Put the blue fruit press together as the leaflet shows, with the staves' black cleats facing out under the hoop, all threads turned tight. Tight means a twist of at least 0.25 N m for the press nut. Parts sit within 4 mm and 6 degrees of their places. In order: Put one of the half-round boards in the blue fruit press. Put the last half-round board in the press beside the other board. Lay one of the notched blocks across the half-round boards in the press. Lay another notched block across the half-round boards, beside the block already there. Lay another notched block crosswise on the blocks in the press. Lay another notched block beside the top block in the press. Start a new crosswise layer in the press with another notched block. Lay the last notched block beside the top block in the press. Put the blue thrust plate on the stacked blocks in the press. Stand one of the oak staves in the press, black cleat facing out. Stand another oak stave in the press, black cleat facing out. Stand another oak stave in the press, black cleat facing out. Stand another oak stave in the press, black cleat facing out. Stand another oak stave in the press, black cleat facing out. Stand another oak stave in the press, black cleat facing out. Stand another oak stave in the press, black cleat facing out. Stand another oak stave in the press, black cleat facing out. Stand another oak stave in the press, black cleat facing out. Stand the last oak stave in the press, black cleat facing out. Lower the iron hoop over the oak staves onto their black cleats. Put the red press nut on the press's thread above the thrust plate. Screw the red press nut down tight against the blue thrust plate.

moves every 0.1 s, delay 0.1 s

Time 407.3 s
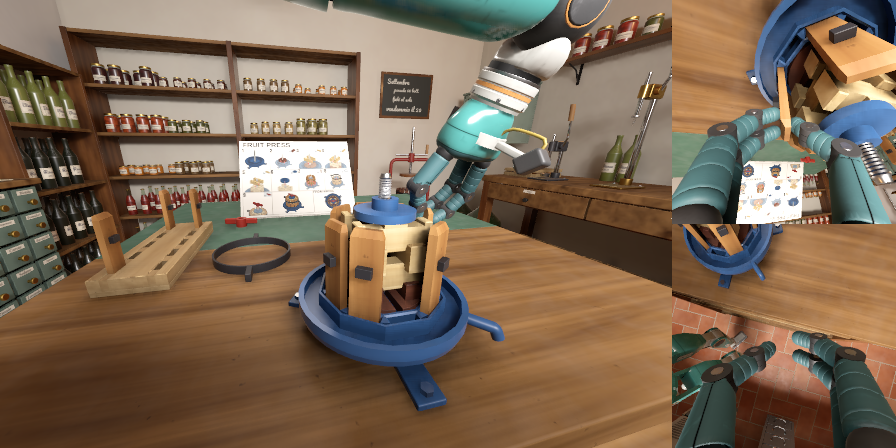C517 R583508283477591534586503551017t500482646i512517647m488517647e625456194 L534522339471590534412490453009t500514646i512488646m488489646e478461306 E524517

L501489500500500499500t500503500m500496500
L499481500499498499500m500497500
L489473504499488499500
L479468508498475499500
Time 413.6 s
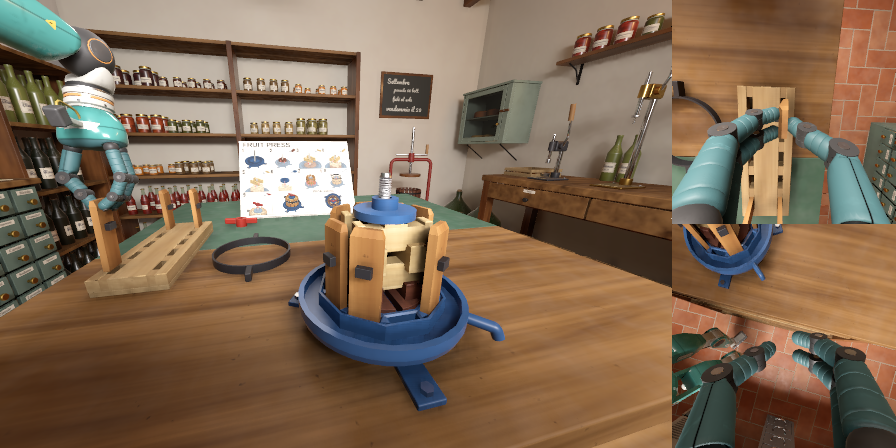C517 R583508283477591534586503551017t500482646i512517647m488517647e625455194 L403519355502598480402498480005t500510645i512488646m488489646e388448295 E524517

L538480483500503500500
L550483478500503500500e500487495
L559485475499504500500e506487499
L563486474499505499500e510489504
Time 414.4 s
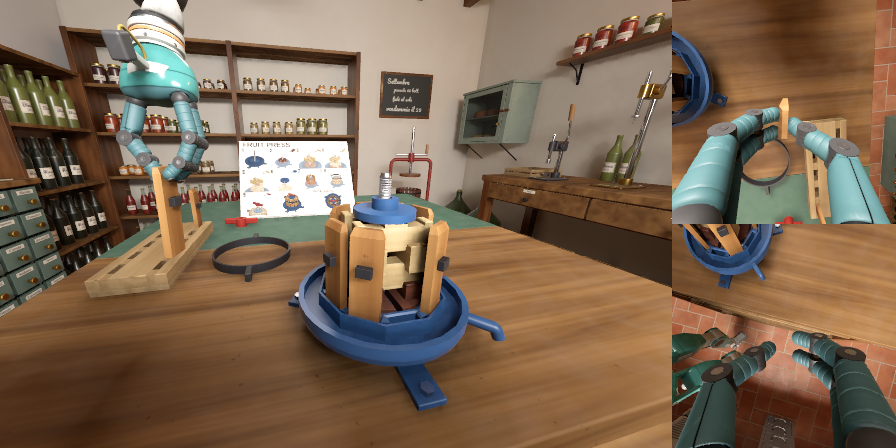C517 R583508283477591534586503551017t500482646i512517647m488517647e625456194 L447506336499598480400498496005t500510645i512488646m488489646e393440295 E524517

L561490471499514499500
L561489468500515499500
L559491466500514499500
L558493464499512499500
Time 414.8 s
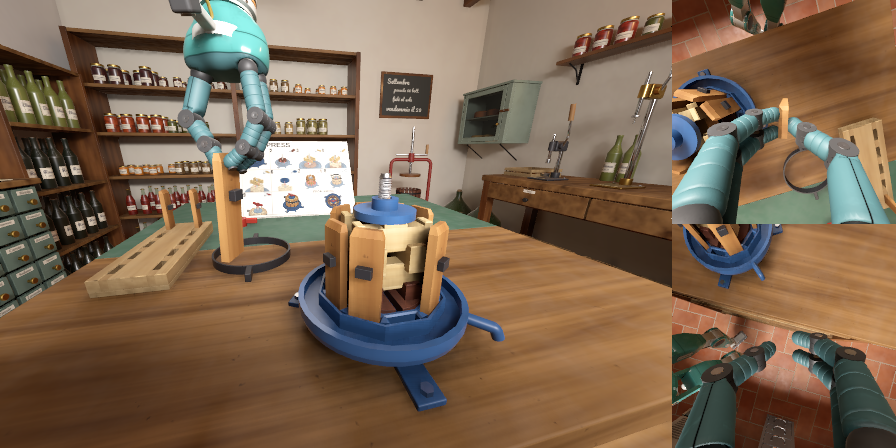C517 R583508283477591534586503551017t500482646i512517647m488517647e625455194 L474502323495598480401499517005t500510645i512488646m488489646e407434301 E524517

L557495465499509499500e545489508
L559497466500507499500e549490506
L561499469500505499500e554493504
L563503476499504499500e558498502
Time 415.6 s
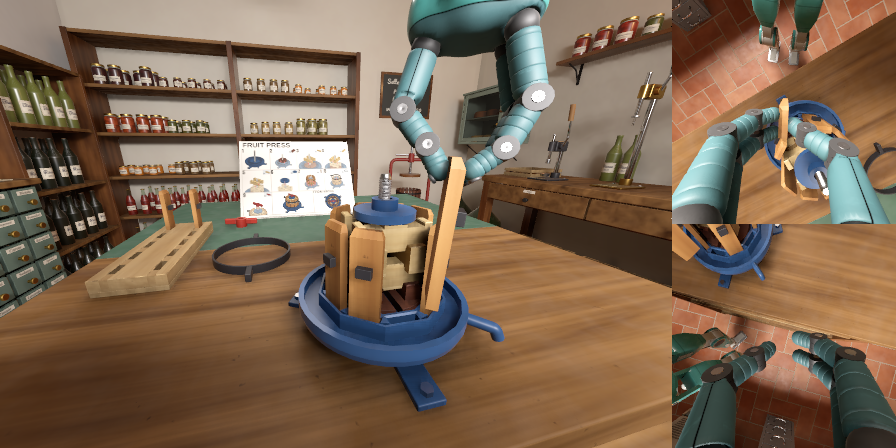C517 R583508283477591534586503551017t500482646i512517647m488517647e625456194 L528503302493598480406500535005t500510645i512488646m488489646e455432305 E524517

L538516544500491499500
L520514549500488498500
L506512547501487499500
L497509536501489499500
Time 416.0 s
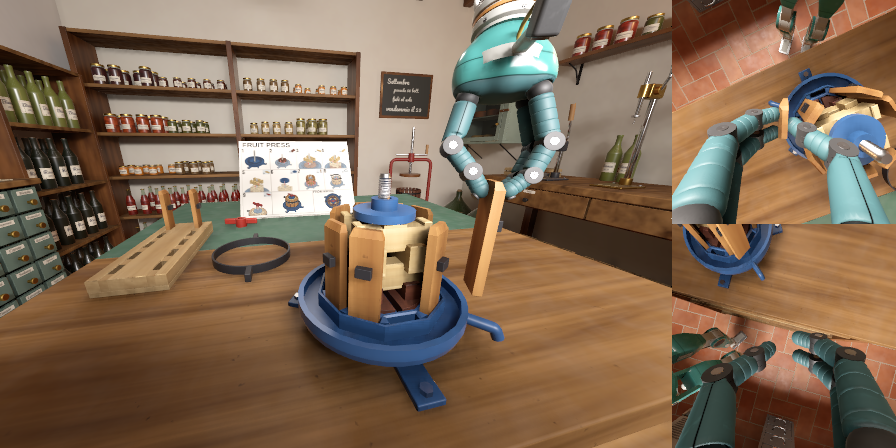C517 R583508283477591534586503551017t500482646i512517647m488517647e625455194 L542510319497598478402502522005t500510645i512488646m488489646e474444303 E524517

L495506524501492500500
L496503513501495500500
L498501505
hold
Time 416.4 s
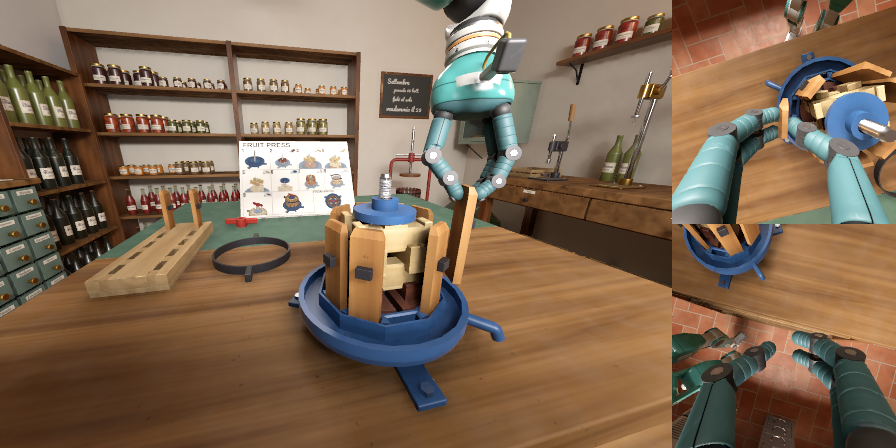C517 R583508283477591534586503551017t500482646i512517647m488517647e625455194 L541512328499598479401501511005t500510645i512488646m488489646e477450304 E524517

hold
hold
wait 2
L494501502500499499500
L488502503501499499500
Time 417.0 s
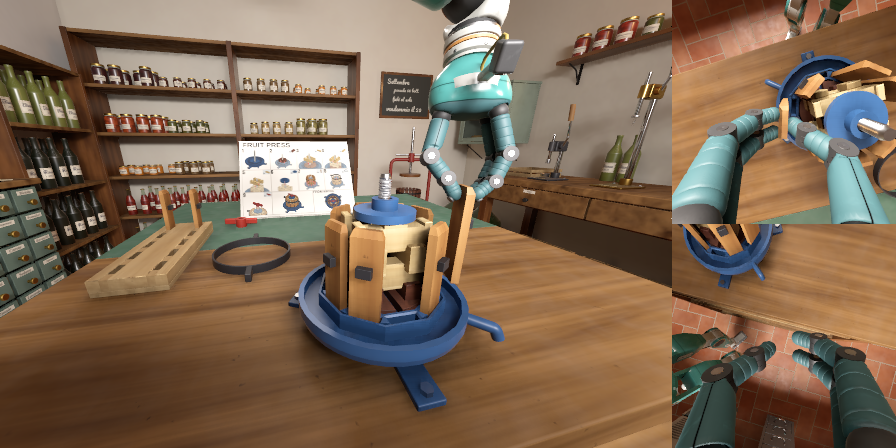C517 R583508283477591534586503551017t500482646i512517647m488517647e625456194 L541512329499598479401502511005t500510645i512488646m488489646e476449304 E524517

L486502503501499499500
L488503502
L492508501500500499500
L497512500
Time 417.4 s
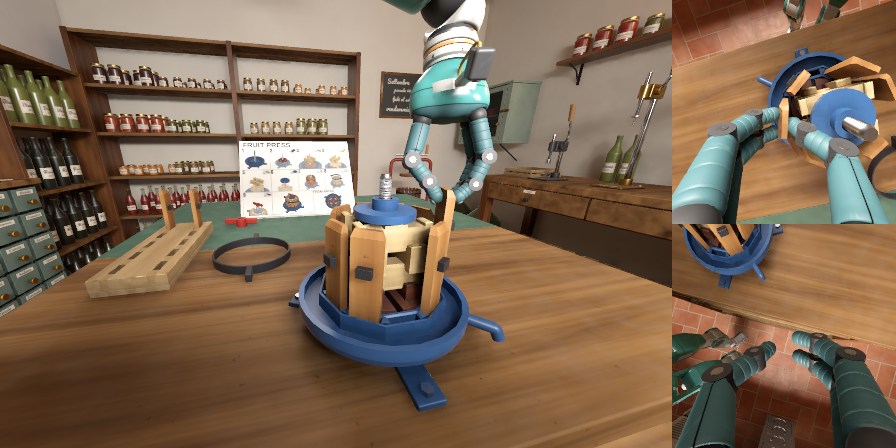C517 R583508283477591534586503551017t500482646i512517647m488517647e625456194 L535513330501598480401503510005t500510645i512488646m488489646e469447307 E524517

L500514499500500501500
L501514500500500503500
L502513500501500508500
L503510500501500511500
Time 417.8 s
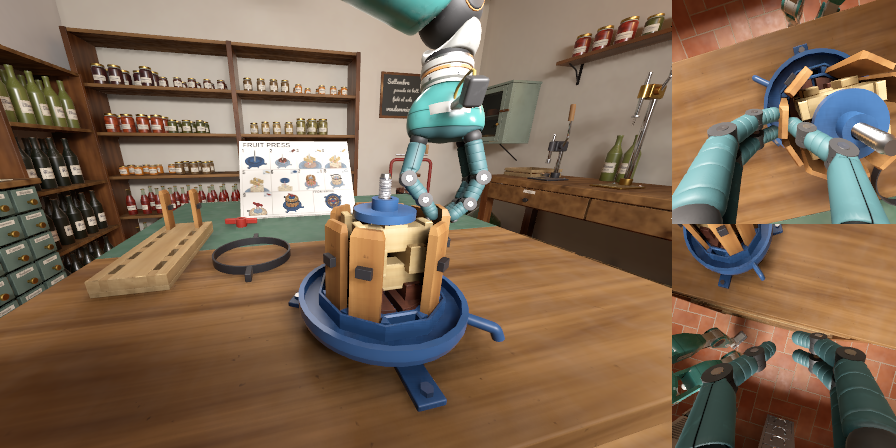C517 R583508283477591534586503551017t500482646i512517647m488517647e625456194 L535519330498598480401500510005t500510645i512488646m488489646e469450307 E524517

L503506499501500508500
hold
hold
hold
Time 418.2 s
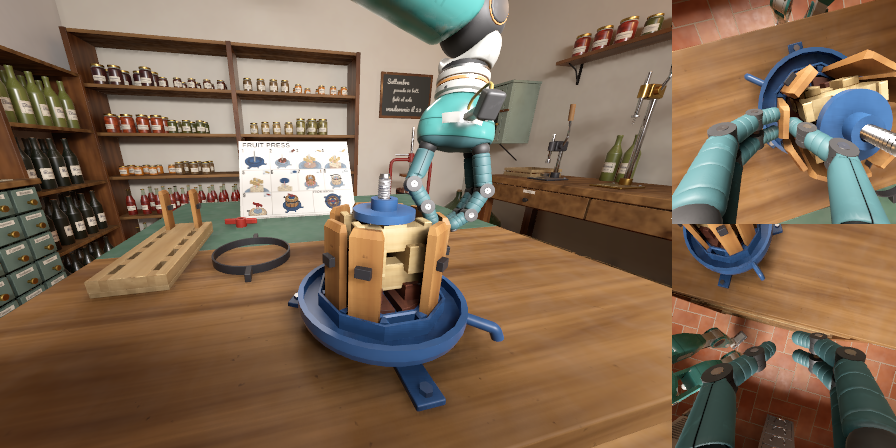C517 R583508283477591534586503551017t500482646i512517647m488517647e625456194 L536522330489598482401491510005t500511645i512489646m488489646e477453305 E524517

hold
hold
Lt500493497i500505498m500506497
L500500500t500501500i500501500m500501500
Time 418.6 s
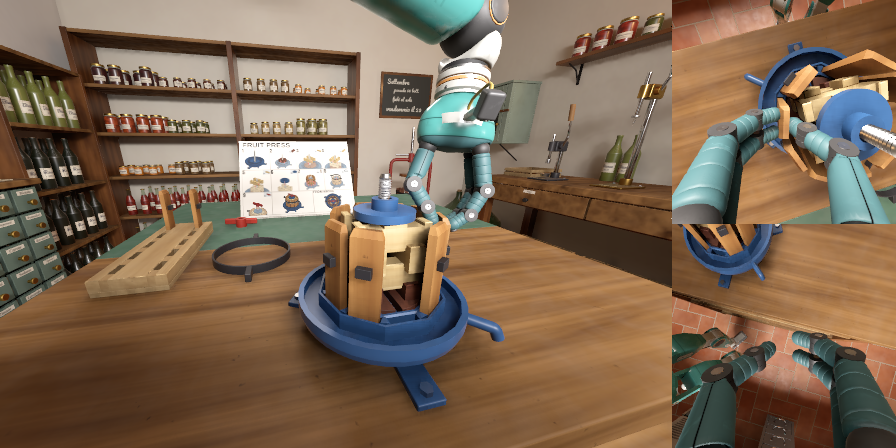C517 R583508283477591534586503551017t500482646i512517647m488517647e625456194 L536522330489598482401491510005t500511645i512489646m488489646e477453305 E524517

L501500500t500501500i500498500m500498500
L503500500t500502500i500497500m500497500
L503498500t500503500i500496500m500496500
L501496500i500496500m500496500
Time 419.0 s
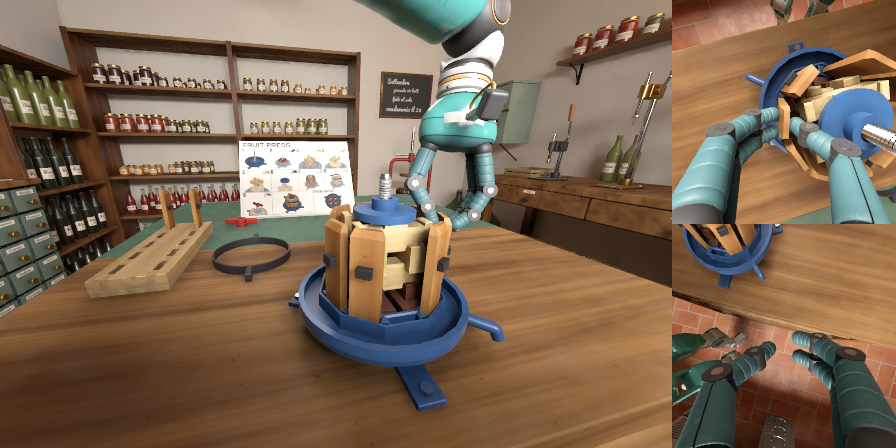C517 R583508283477591534586503551017t500482646i512517647m488517647e625456194 L536521330489598482401491510010t500513646i512487646m488487646e478453304 E524517

L500490500t500504499i500498500
L499483500500501500500
L493473504501509499500t500502500i500499501
L484466509501519498500
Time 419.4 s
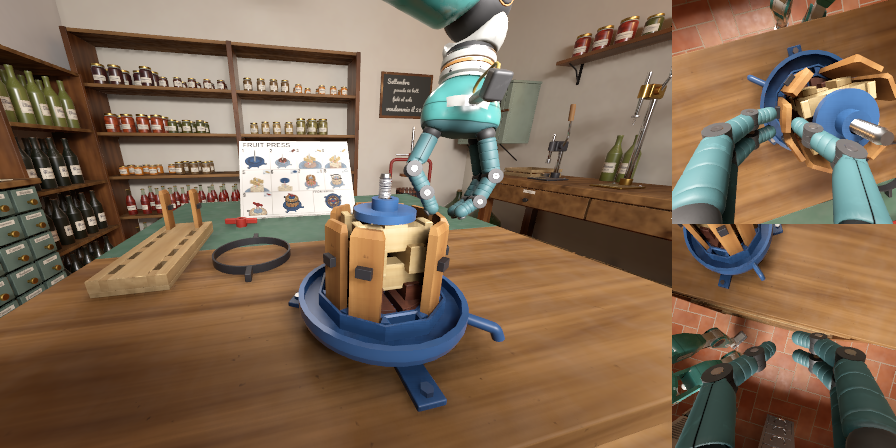C517 R583508283477591534586503551017t500482646i512517647m488517647e625456194 L536516330489598482401491512016t500517645i512484646m488483646e478452304 E524517

L472463515502531497500
L463465521503541496500
L456471522503546496500
L453481519502546495500
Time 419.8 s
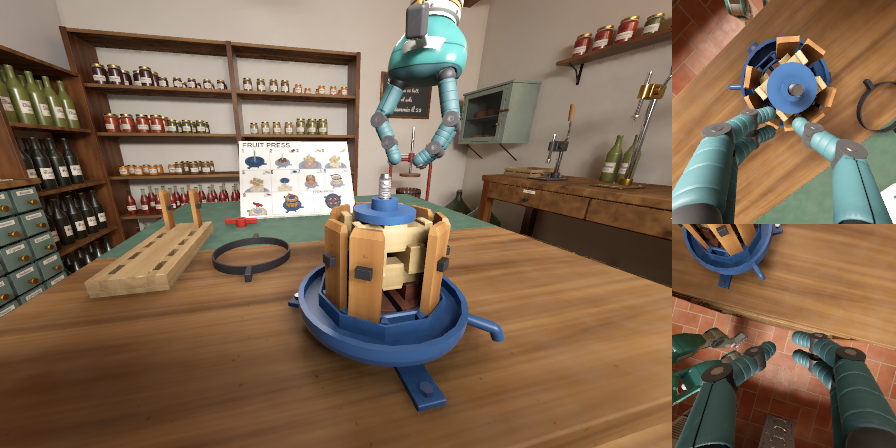C517 R583508283477591534586503551017t500482646i512517647m488517647e625456194 L523500338487599493419494559018t500518646i512483647m488483646e467441305 E524517

L454488516501543495500
L457493513500538496500
L465496509499531497500
L473497508499525497500
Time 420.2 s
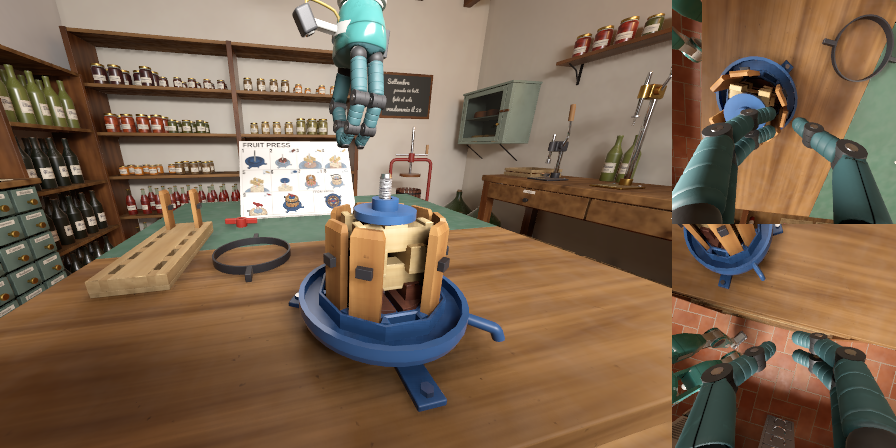C517 R583508283477591534586503551017t500482646i512517647m488517647e625456194 L504495344492600501467497594018t500518646i512483647m488483646e445436309 E524517

L482498506500517498500
L488499503500510499500
L494499501500505500500
hold
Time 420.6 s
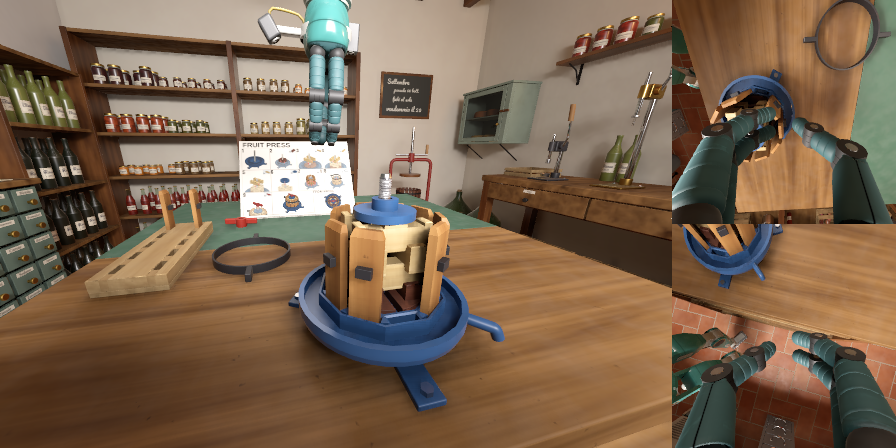C517 R583508283477591534586503551017t500482646i512517647m488517647e625456194 L497495347495600502490497599018t500518646i512483647m488483646e434437309 E524517

hold
hold
hold
hold
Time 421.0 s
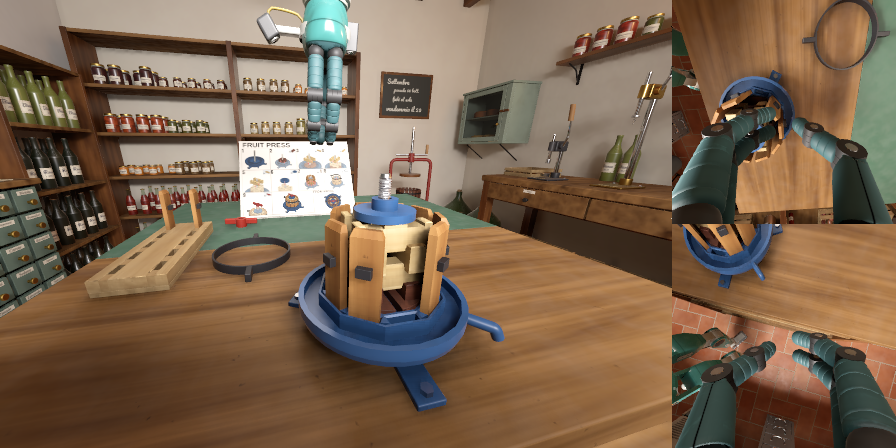C517 R583508283477591534586503551017t500482646i512517647m488517647e625456194 L496494347494600502490497599018t500518646i512483647m488483646e434437309 E524517

hold
hold
hold
B499501503
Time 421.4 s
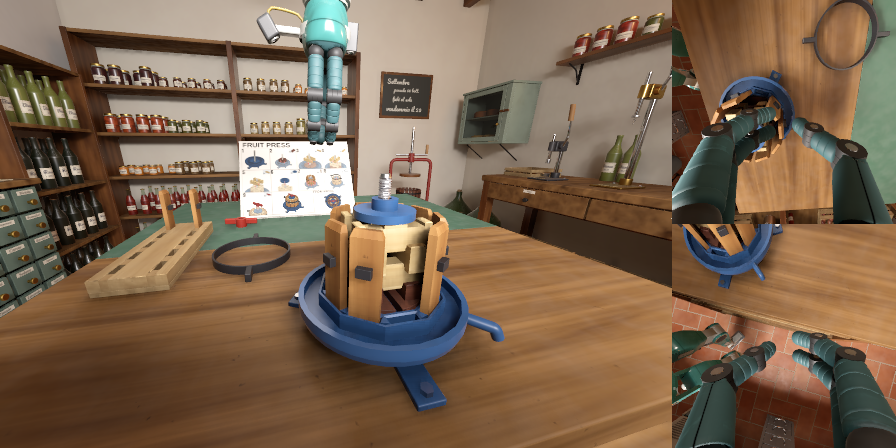C517 R583508283477591534586503551017t500482646i512517647m488517647e625456194 L496494347494600502490497599018t500518646i512483647m488483646e434437309 E524517

B497504510
B494507520
B490511530
L498500500 B486515539
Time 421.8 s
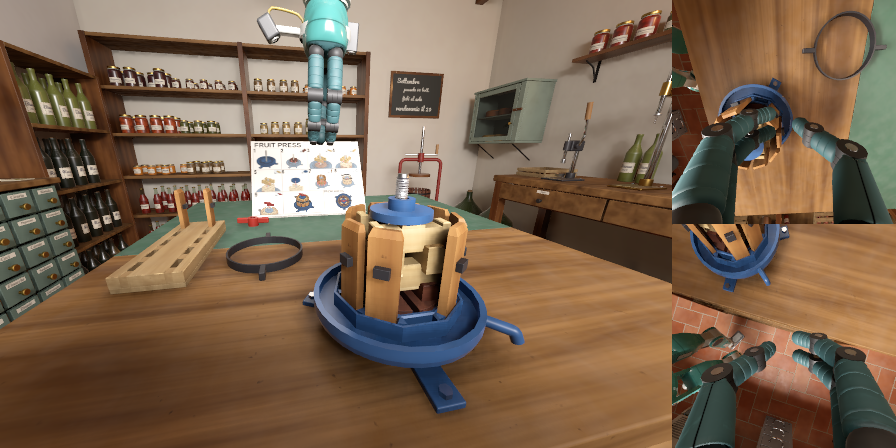C517 R583508283477591534586503551017t500482646i512517647m488517647e625455193 L496494347494600502490497599018t500518646i512483647m488483646e435437310 E524517

B483518547
B481521555
B479523562
B477525568
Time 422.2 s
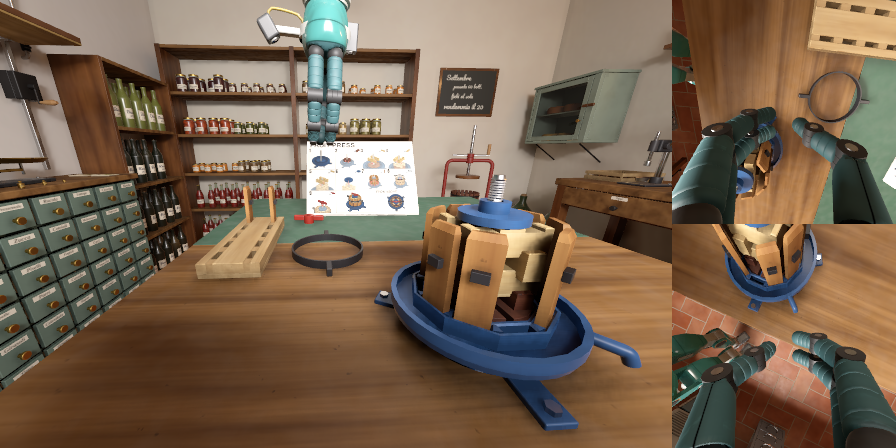C517 R583508283477591534586503551017t500482646i512517647m488517647e626456191 L496494347494600502490497599018t500518646i512483647m488483646e438437310 E524517

B475526573
B473527576
B472528579
B472529580
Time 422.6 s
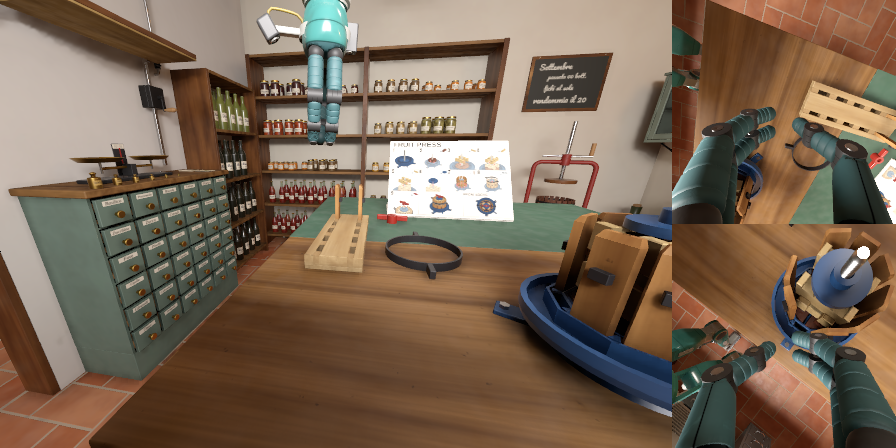C517 R583508283477591533586503551017t500482646i512517647m488517647e625456194 L496495347495600502490497599018t500518646i512483647m488483646e434437309 E524517

B472529580
B473528578
B474527575
B475525572
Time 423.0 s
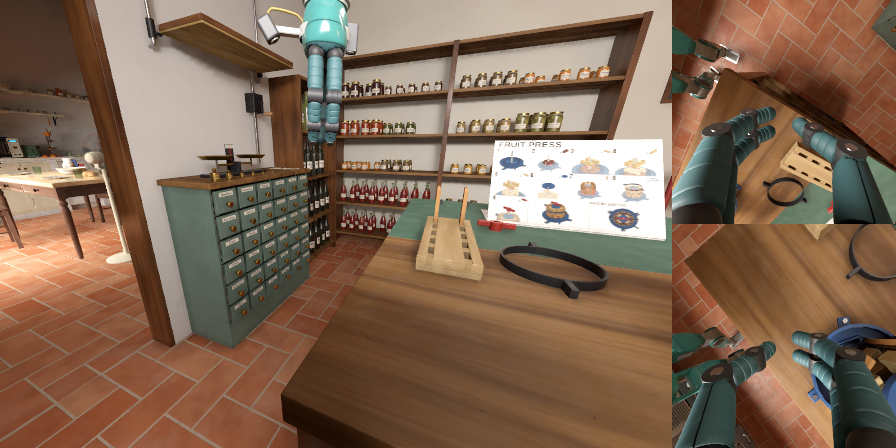C517 R583508283477591533586503551017t500482646i512517647m488517647e627456191 L496495347495600502490497599018t500518646i512483647m488483646e439437311 E524517

B477524567
B479522560
B482520553
B485516544
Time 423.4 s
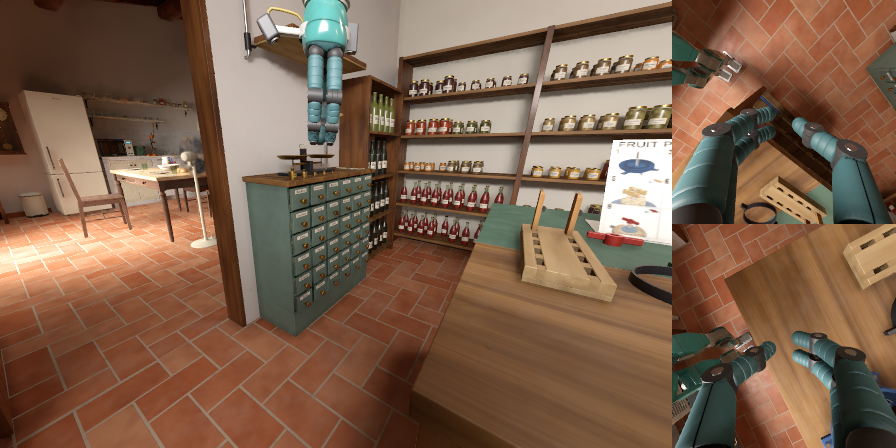C517 R583508283477591534586503551017t500482646i512517647m488517647e626456194 L496495347495600502490497599018t500518646i512483647m488483646e434437309 E524517

B488513536
B491510527
B495507517
B498503508
